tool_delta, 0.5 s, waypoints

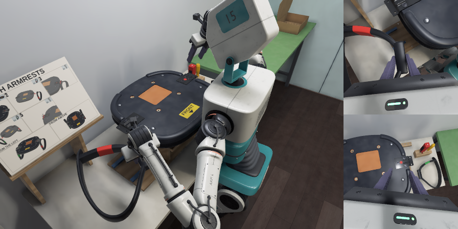R 100 582 1089, -24 89 38, 84 0 54, 60. L -146 765 608, -13 90 41, 88 -8 47, 36. Base. Camera 1057, -2 66 75, 100 3 0

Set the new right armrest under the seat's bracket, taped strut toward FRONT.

R500500500 L570607445484496547490 B500500500
